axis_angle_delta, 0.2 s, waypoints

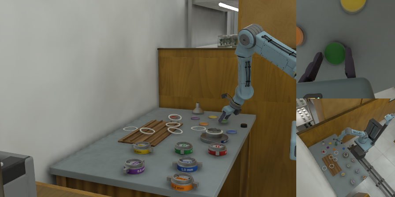R 524 -297 26, 51 -19 -84, -34 -94 0, 54. Base. Camera 182 1540 505, 40 -90 -19, -91 -40 -2

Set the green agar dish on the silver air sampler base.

position: -0.1 1.2 1.8; rotation: 0.02 0.01 1.00 1.5; gripper: 5.3
base: 0.0 0.0 0.0
